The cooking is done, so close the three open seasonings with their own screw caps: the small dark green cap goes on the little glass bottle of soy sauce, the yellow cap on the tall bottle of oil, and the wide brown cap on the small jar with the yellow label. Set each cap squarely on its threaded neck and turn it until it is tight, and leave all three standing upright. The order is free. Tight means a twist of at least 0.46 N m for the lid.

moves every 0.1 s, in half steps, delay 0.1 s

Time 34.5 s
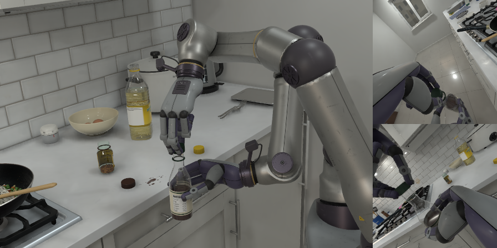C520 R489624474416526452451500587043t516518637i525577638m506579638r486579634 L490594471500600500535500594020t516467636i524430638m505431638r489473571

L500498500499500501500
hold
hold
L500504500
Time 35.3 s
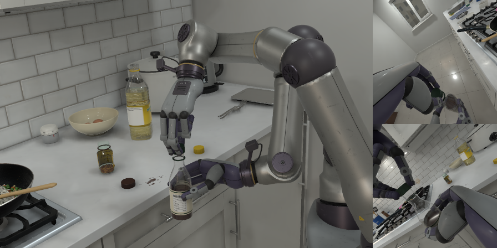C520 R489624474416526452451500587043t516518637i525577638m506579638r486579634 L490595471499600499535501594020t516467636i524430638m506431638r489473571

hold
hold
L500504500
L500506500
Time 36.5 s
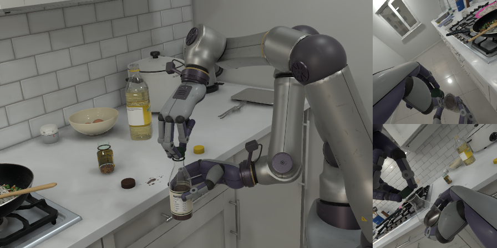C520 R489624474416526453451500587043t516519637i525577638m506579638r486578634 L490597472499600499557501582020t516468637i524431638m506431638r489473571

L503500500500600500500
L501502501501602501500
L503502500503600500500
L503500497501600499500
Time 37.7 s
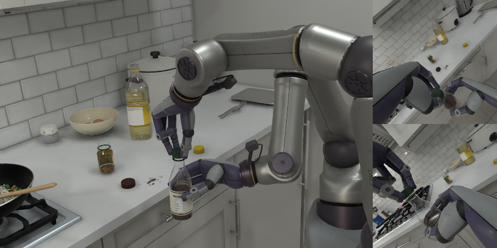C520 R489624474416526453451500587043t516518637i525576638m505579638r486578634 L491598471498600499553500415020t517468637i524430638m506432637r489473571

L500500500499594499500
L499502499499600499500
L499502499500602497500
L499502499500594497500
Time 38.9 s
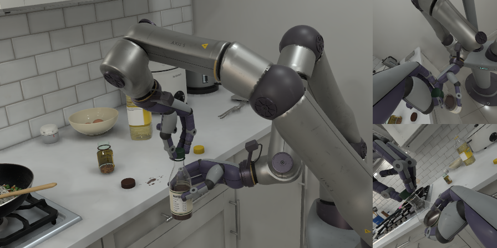C520 R489624474416526453451500587043t516518637i525576638m505579638r486578634 L491598471499600500438499421020t517468637i524430638m506432637r489473571

Lt500497499i500502499m500502499
Lt500501500i500499500m500499500
Lt500501500i500498500m500499500
Lt500501500i500498500m500498500
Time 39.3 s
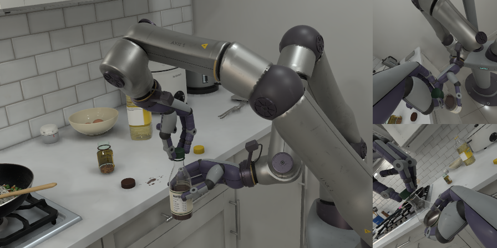C520 R489624474416526453451500587043t516518637i525577638m506579638r486578634 L491598471499600500438499421024t517470637i524429638m505430638r489473571

Lt500502500i500498500m500498500
Lt500507500i501493500m500492500r500500505
Lt500506500i501492500m500491500r500499510
Li500495500m500492499r500499510
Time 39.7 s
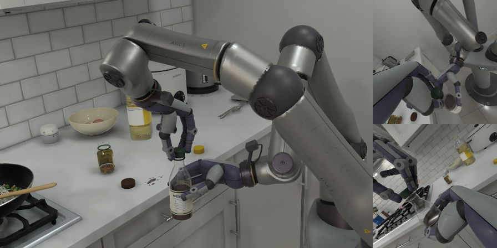C520 R489624474416526453451500587043t517519637i525577638m506579638r486578634 L491598471499600500438499421033t517474637i525424638m505424638r489473573

Lt500501500i500499500m500498500r500498510
L500500500i500501500m500501500r500498508
Lr500498506
L500502500
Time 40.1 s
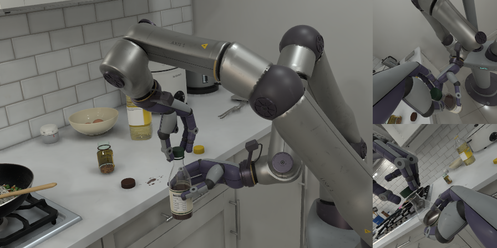C520 R489624474416526452451500587043t518519637i525577638m506579638r486578634 L491598471499600500438499421039t517476637i525421638m506420638r489470586

Rt502535490i499482494 L501508501
L503510500500490500500
L501506499500470500500
L500500500500448500500
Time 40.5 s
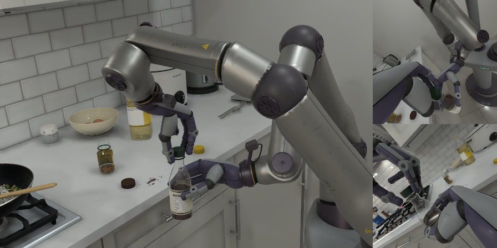C520 R489624474416526452451500587043t518519637i525577638m506579638r486578634 L491599471499600499443499418039t517476637i525421638m506421638r489470588

L500498503500426500500
L501498501501414501500
L501498501501410501500
L501498501501410501500
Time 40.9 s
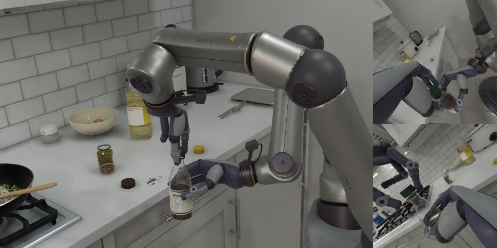C520 R489624474416526452451500587043t518519637i525577638m505579638r486578634 L491600471500600499496499400039t517476637i525421638m506421638r489470588

Rt501535490i499482495 L500498503500412503500
L500498500500414503500
L500498503500418503500
L500498503500424503500
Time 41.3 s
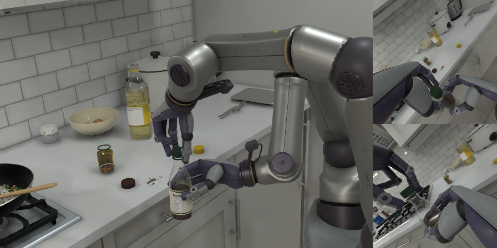C520 R489624474416526452451500587043t517519637i525577638m506579638r486578634 L491600471500600499557499418039t517476637i525421638m505421638r489470588

L502498504500432503500
L500498503500440503500
L499498504502462504500
L499500501501484501500
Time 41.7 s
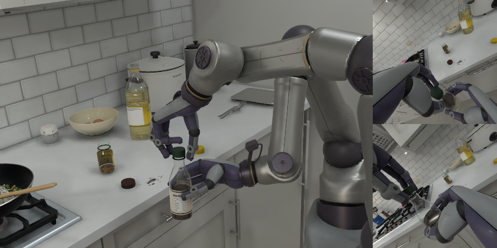C520 R489624474416526452451500587043t517519637i525577638m506579638r486578634 L491599472499600499588500453039t517476637i525421638m505421638r489470588

hold
hold
L500500503
L500500506
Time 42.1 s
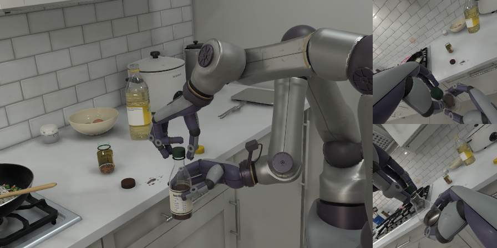C520 R489624474416526452451500587043t517519637i525577638m506579638r486578634 L491599472499600500590501456039t517476637i525421638m506421638r489470588

hold
hold
hold
Lt499495500i500505500m500505500
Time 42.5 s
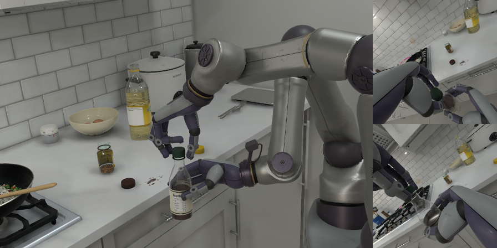C520 R489624474416526452451500587043t517519637i525577638m506579638r486578634 L491599472499600500590501456039t517476637i525421638m505421638r489470588

hold
Li500505500m500505500
Lt500496500i500505500m500505500
Rt500535490 Lt500496500i500505500m500505500
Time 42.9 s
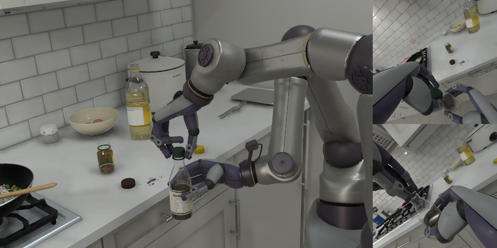C520 R489624474416526452451500587043t517519637i525577638m506579638r486578634 L491599472499600500590501456029t516472637i524426638m505426638r489470588

Lt500496500i500505500m500505500
Lt500501500i499505500m500501500
Lt501487497i500505499m500505498r500500499
Lt503474492i499510496m500511495r500501495
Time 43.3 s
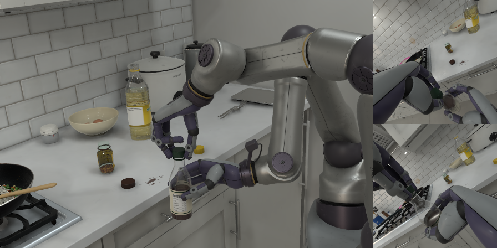C520 R489624474416526452451500587043t516519637i525577638m505579638r486579634 L491599472499600500590501456025t516472637i524431638m505430638r489470588

Lt503472491i499511496m500511495
Lt502476492i499511496r500501495
Lt502476492i499512496m500512495r500501495
Lr500501495
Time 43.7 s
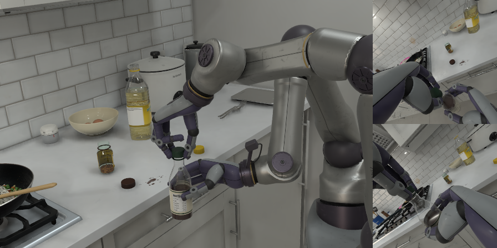C520 R489624474416526452451500587043t516519637i525577638m505579638r486579634 L491599472499600500590501456021t517468637i524431638m505430638r489471582

Lr500501495
Lr500501495
L501500501500516500500r500501495
L500500500500544500500r500500495
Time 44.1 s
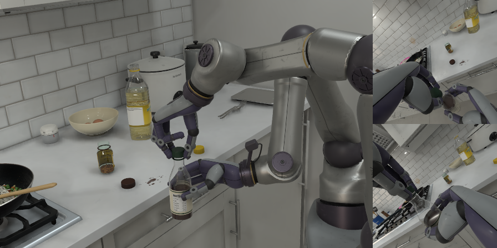C520 R489624474416526452451500587043t516519637i525577638m505579638r486579634 L491599472499600499589501454021t517468637i524431638m505431638r489472576

L499500499500564500500
L500500500499572499500t501474492i499513496m500513495r500500497
L500500500499576499500t501471490i499515495m500514494
L500500500500576500500t501466487i499517494m500517493
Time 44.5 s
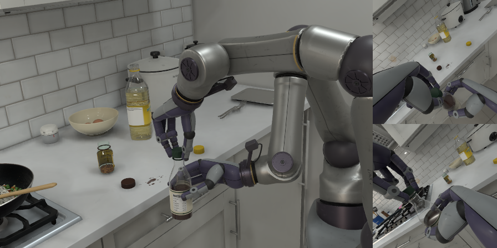C520 R489624474416526452451500587043t516519637i525577638m506579638r486579634 L491600472499600499558499419021t518468637i524431638m505431638r489472571

L500500500503566500500m500517492
L500500500501554499500t501467487
L500500500499544499500
L500500500499540499500
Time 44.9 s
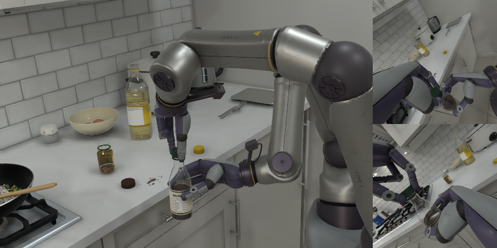C520 R489624474416526453451500587043t516519637i525577638m505579638r486579634 L491599472498600500521500402020t518468637i524431638m505431638r489472571

L500500500501536499500
L499502499501530499500
L500502500499528499500t496467487
L500500500499526499500
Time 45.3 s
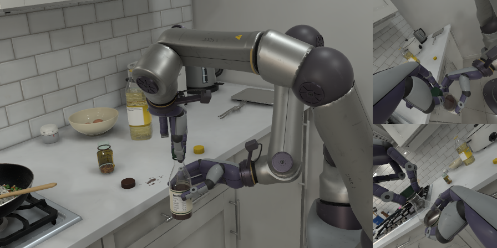C520 R489624474416526453451500587043t516519637i525577638m505579638r486579634 L491600472498600500492500400019t522467637i524431638m506432638r489472571

L500500500499522499500t493468487m500514493
L500502500500520500500
Rt502535490i499483496 L500500500500518500500
L501500499500516500500t491468487i499518493
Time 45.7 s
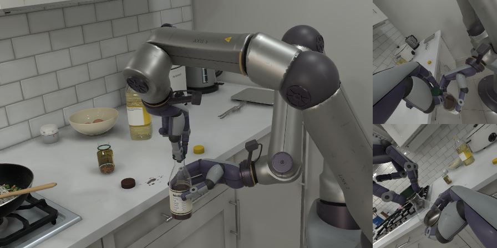C520 R489624474416526453451500587043t516519637i525577638m505579638r486579634 L491600472498600500476499403019t523467637i524430638m505432637r489472571

L501500499500510500500
L500500500
Lt490469487i499519493
hold
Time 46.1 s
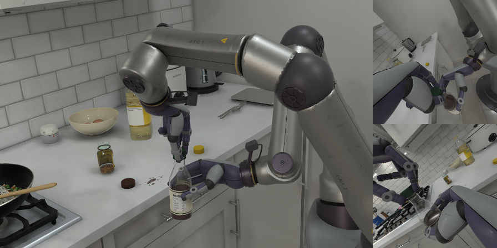C520 R489624474416526453451500587043t516519637i525577638m506579638r486579634 L491599472498600500472499404019t523467637i524430638m506433637r489472571

L500500500500504500500t489469487
L500500500500508500500
L500500500500512500500t488469487
L500500500500514500500
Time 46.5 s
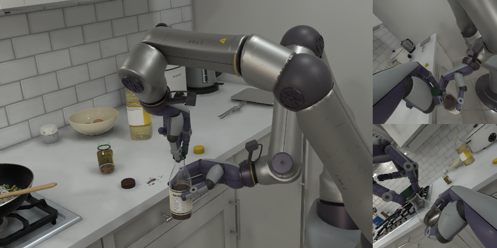C520 R489624474416526453452500588043t517519637i525577638m506579638r486579634 L491599472498600500469499405019t522467637i524430638m506432637r489472571

L500500500500516500500
R500498500500496500500 L500500500500512500500t487469487
hold
hold
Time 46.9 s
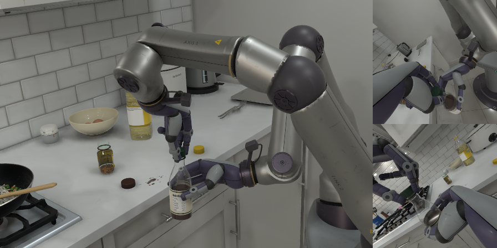C520 R489624474416526453451500587043t517519637i525577638m506579638r486578634 L491599472498600500462499408019t522467637i524430638m505432637r489472571

L501502499500508497500t486469486
L501502499500514497500
L500500500500518500500
L500500500500516500500
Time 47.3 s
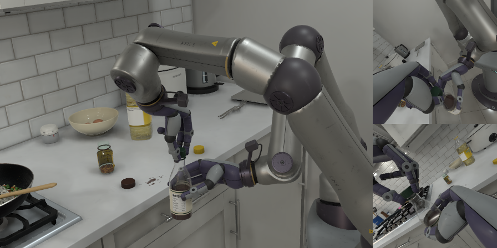C520 R489624474416526453451500587043t517519637i525577638m505579638r486578634 L491599472499600500457499410019t521467636i524430638m506432637r489472571

L500502500500512500500
hold
hold
L500500500500508500500
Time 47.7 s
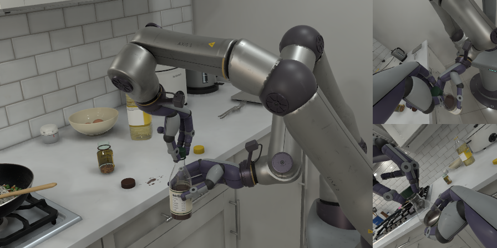C520 R489624474416526453451500587043t517519637i525577638m506579637r486578634 L491600472499600500452499412019t522467636i524429638m505432637r489472571

L500500500500514500500
L500500500500518500500
L500502500500516500500
L500502500500512500500
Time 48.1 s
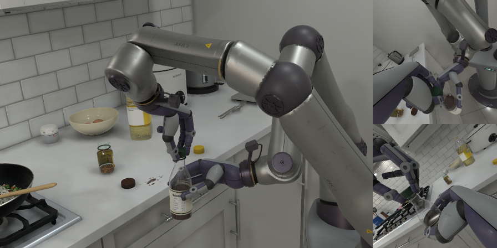C520 R489624474416526453452500588043t517519637i525577638m505579637r486578634 L491599472499600500445499416019t522466636i524429638m505432637r489472571

L501500499
hold
hold
L500502500500506500500
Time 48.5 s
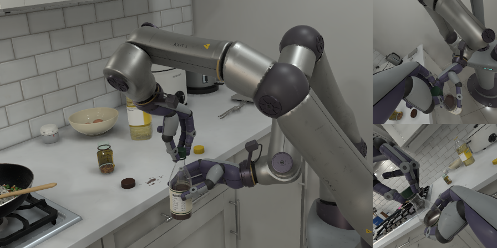C520 R489624474416526453452500588043t517519637i525577638m505579637r486578634 L491599472499600500443499417019t522466636i524429638m506433637r489472571

L500500500500510500500
L500500500500514500500
L501502499500514500500
hold
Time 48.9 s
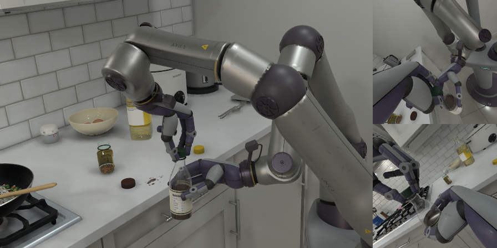C520 R489624474415526454452500588043t517519637i525577638m506579637r486578634 L491599472499600500439499421019t522466636i524429638m505433637r489472571

hold
Rt500536490i499484496r500495499 L500500500
hold
Lt494477492i499516495m500510495
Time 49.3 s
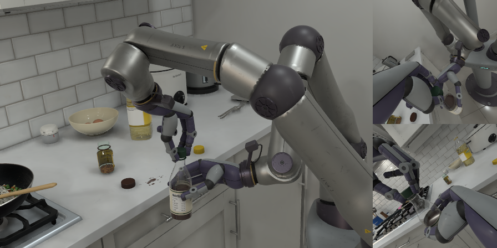C520 R489624474415526454452499588043t517519637i525577638m506579637r486578634 L491599472499600500438499421019t522466636i524429638m505433637r489472571

Lt495492498i500505499m500504499
Lt499500500i500499500m500499500
Lt498501500i500499500m500498500
Lt497502500i500499500m500497500
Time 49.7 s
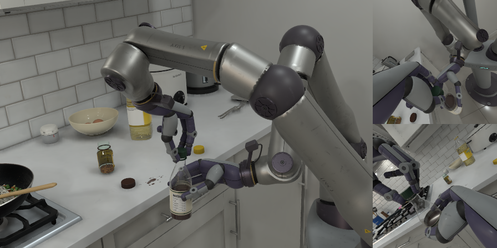C520 R489624474416526453451500587042t515519637i525577638m505579638r486579634 L491600472499600500438499422022t525467636i524426639m506432638r489472571

Lt497502500i500499500m500497500
Lt497505500i500496499m500493500r500500503
Lt496508500i501494499m500491500r500499510
Lt496506500i500496499m500493500r500499510
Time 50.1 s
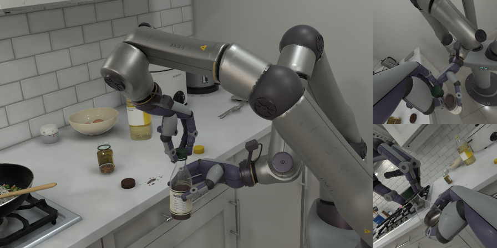C520 R489624474416526452450500587042t515519637i525577638m505579638r486579634 L491600472499600500437499422030t521471637i525423638m505426637r489472572

Lt496503500i500499500r500498510
R501500499500502500500t504535490i499484495r500494498 Lr500498508
Lr500498507
R500498500
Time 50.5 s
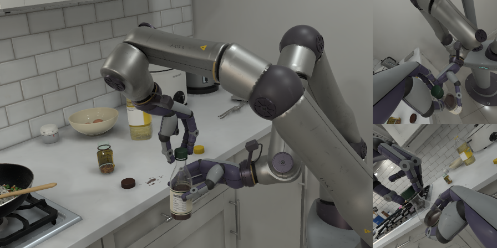C520 R489624474416526452451500587042t515519637i525577638m505580638r486579634 L491600472499600500437499422038t517476637i525421638m506421637r489470584

hold
Ri499483496r499495499 L501500499500498500500
L501500499500480500500
L500498500500458500500
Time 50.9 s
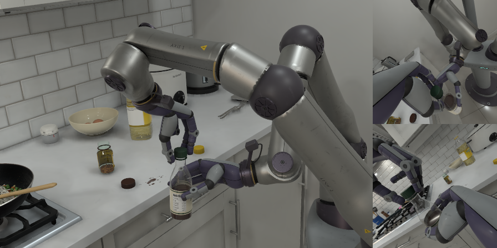C520 R489623474416526453451500587042t515519637i525577638m505579638r486579634 L491600472499600500439499421038t517476637i525421638m505421638r489469588

L501498501500438500500
L500498503500426500500
L501498501500420500500
L500498500501420501500
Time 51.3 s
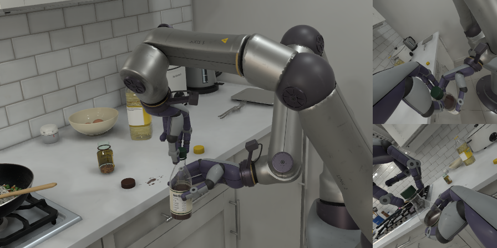C520 R489624474416526453451500587042t515519637i525577638m505580638r486579634 L491600472500600499483499402038t517476637i525421638m506421637r489469588

L500498500500434503500
L501498501500448503500
L501498501501470501500
L501498501
